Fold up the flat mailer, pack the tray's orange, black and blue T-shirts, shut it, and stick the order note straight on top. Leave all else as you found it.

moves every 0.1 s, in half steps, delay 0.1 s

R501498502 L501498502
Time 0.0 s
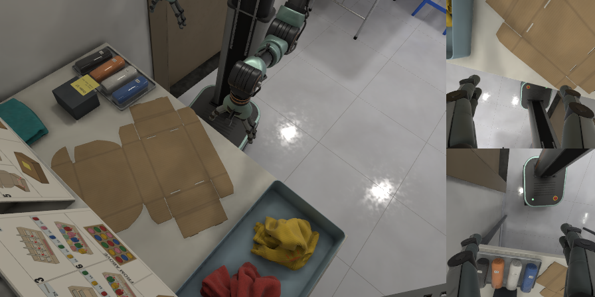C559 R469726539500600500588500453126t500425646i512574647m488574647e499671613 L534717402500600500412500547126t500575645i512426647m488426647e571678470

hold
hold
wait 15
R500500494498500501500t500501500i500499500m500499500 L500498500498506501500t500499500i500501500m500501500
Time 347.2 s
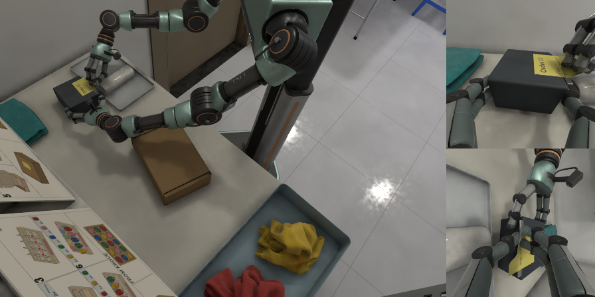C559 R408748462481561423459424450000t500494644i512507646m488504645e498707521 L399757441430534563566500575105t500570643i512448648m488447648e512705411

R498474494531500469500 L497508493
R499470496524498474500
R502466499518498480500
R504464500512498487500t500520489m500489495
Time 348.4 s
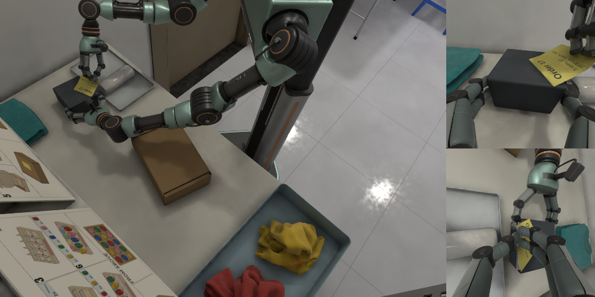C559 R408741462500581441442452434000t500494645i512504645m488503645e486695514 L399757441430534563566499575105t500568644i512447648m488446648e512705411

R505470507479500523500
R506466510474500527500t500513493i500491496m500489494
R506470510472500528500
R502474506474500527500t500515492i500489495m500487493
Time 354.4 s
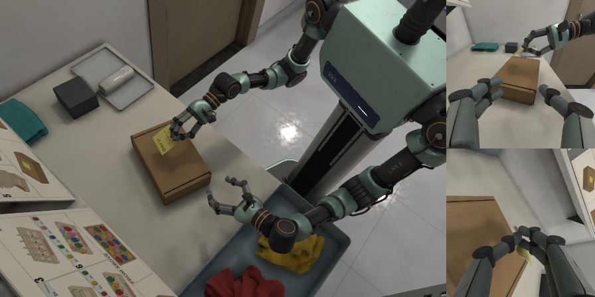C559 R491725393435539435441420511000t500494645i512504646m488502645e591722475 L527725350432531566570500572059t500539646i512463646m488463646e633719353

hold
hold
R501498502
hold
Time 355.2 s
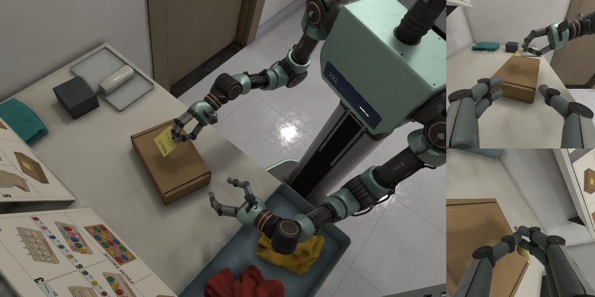C559 R491725393436539434441420511000t500494645i512504646m488502645e592722475 L528726350432531566569500572059t500539646i512463646m488463646e635720352

R505518496499500503500 L482484505499504498500
R510536492497500503500 L468474510497508499500
R513548489497500503500 L459468511497510499500
R511546489497500503500 L455466511497510499500
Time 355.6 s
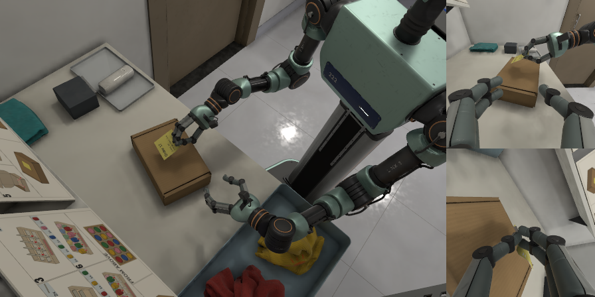C559 R492731392435537434442419512000t500494645i512504646m488502645e595722473 L523722352434532568572500569059t500539646i512463646m488463646e630718352

R508538493 L455466511497512497500
R504528499 L459468511497510497500
L477478507499506498500
R503504501
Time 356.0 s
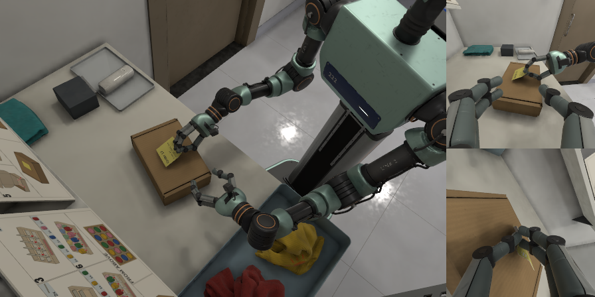C559 R493738390435536433443419512000t500494645i512504646m488502645e599722471 L514716354440534572577500564059t500539646i512463646m488463646e618712350

L503498501
hold
hold
hold
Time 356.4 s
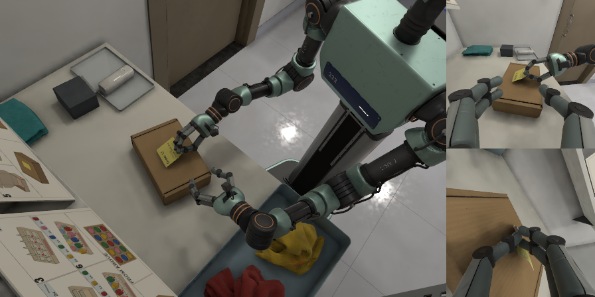C559 R493739390435536433443419512000t500494645i512504646m488502645e599722471 L513716354440534573577500564059t500539646i512463646m488463646e616712350

R500496500
R500496500 L502500499
hold
hold
hold
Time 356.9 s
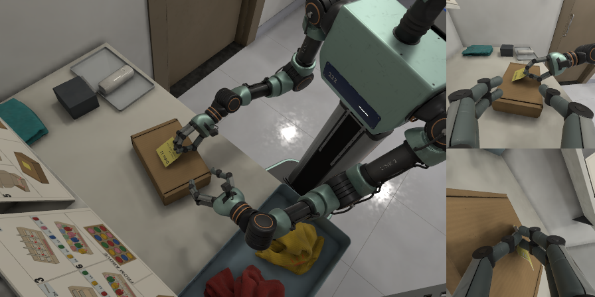C559 R493738390435536433443419512000t500494645i512504646m488502645e598722471 L513716354440534573577500564059t500539646i512463646m488463646e616712350

R504504499
R506512498503500497500
R508516499506500489500
R505514502511502483500
R503512503512502480500
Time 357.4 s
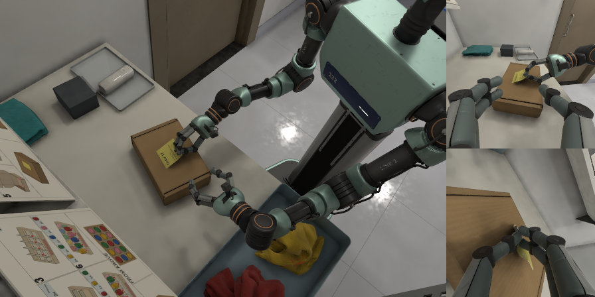C559 R493741390437541435439422510000t500494645i512504646m488502645e598722470 L513716354440534573577500564059t500539646i512463646m488463646e616712350

R503514501512500480500
R502516499512498480500
R500516500512500480500
R500508500508500486500
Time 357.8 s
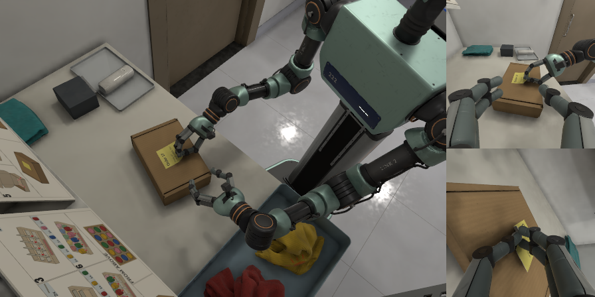C559 R494745390442554438429429504000t500493645i512504646m488502645e595722468 L513716354440534573577500564059t500539646i512463646m488463646e616712350

hold
hold
R497494499511494496500t500508497i500493496m500489493
R492490497524488489500t500503499i500498499m500496498
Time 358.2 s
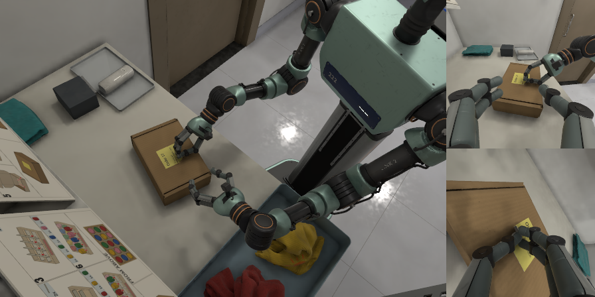C559 R494746390446560441425434501000t500494645i512504646m488503645e591722466 L513716354440534573577500564059t500539646i512463646m488463646e616712350

R490488495528484485500t500499500i500501500m500501500
R492490497528484485500t500498500i500502500m500503501
R494490496527484485500t500497500i500503500m500505501
R497492497525484486500t500496500i500504500m500505501
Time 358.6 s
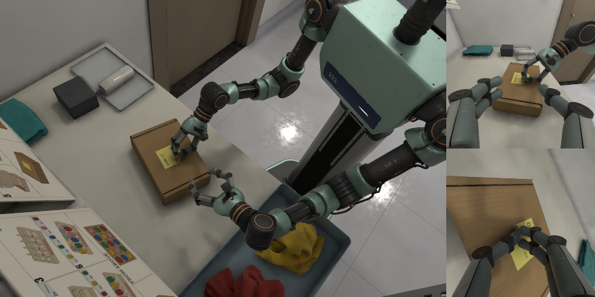C559 R492745390459576449420443480000t500491645i512506646m488503645e580721459 L513716354440534573577500564059t500539646i512463646m488463646e616712350

R499494498516490492500t500491500i500509500m500511501
R502496499507496497500t500490500
Rt500491500m500507501
Rt500494500
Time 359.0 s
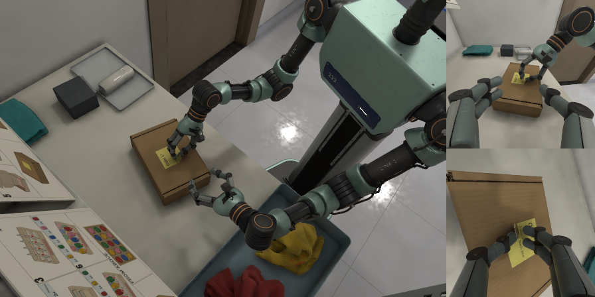C559 R491744389466582455419450470014t500483645i512514646m488513646e576720455 L513716354440534573577500564059t500539646i512463646m488463646e616712350

Rt500496500i500502501m500502501
hold
R504500500
Rt500498501
Rt500499501
hold
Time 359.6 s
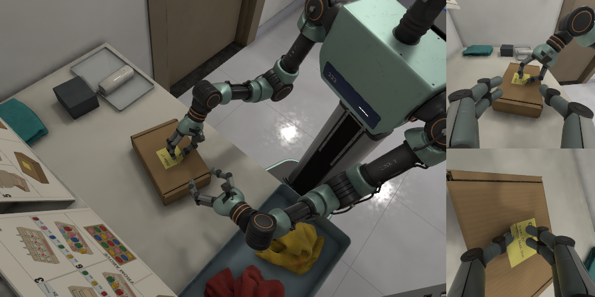C559 R492744389466582454419450470018t500481645i512516647m488516647e576720455 L513716354440534573577500564059t500539646i512463646m488463646e616712350

hold
Rt500499502
R502498499510496494500t500489501i500508500m500509500
R503498501528490483500t500488501
R500498500541484473500t500487501
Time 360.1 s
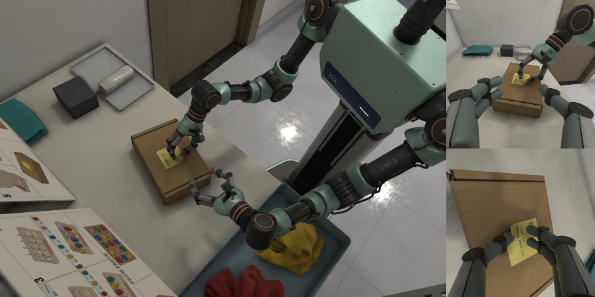C559 R492744389472587461418457463027t500477645i512521647m488521647e573719451 L513716354440534573577500564059t500539646i512463646m488463646e616712350

R500500500547482471500t500490501
R499502498549482470500
R502504499549482470500t500495500
R503508501538486477500t500497500
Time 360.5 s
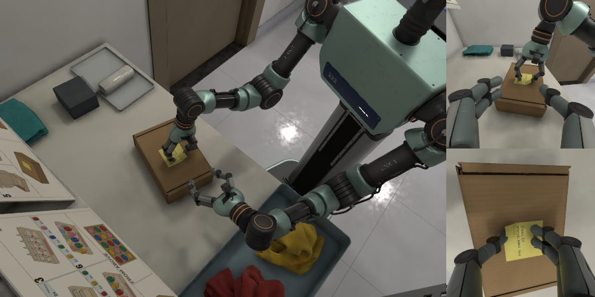C559 R492746390495600491418491443039t500468646i512524647m488524647e560710435 L513716353440534573577500564059t500539646i512463646m488463646e616712350

R503514501t500500499
R503516501506498498500t500502500
R503514503t500509498i500493498m500493498
Rt500523493i500483495m500484495
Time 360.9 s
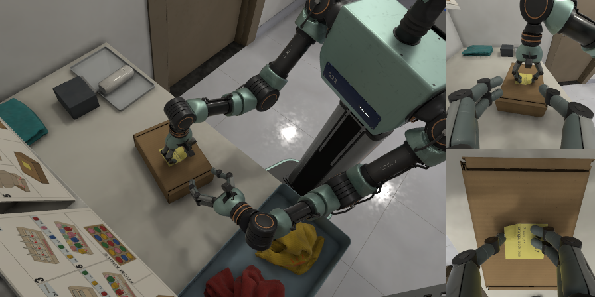C559 R492747390499600500420500440039t500468646i512524646m488524646e558707432 L514716354440534573577500564059t500539646i512463646m488463646e616712350

Rt500534486i500474490m500475490
R500510500i500479492m500480492
Rt500515495i500487497m500488497
Rt500499504i500491499m500499503
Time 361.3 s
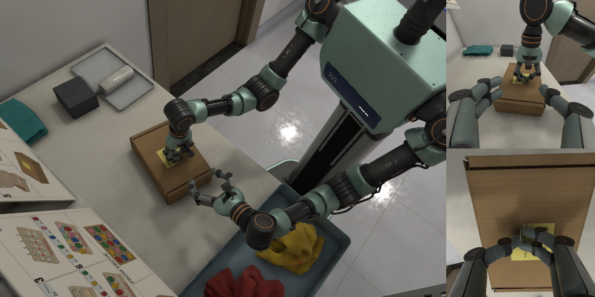C559 R492748390500600500420500440000t500496635i512509642m488502639e557707432 L513716353440534573577500564059t500539646i512463646m488463646e616712350

R504502500t500492507i500494501m500503504
R502502499t500488507i500498501m500507504
R499502496t500488506i500500501m500508504
R493500494i500502501m500507503
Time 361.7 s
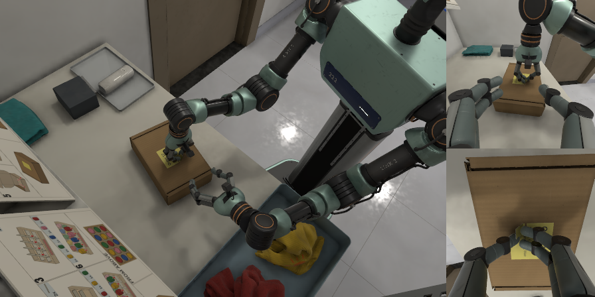C559 R492747390500600501420501440002t500487642i512508644m488506643e557706432 L514716354440534573577500564059t500539646i512463646m488463646e616712350

R493496492t500495502i500504502m500505502
R493496494t500497501m500504501
R494494496i500503501
R494492496t500498501m500502501
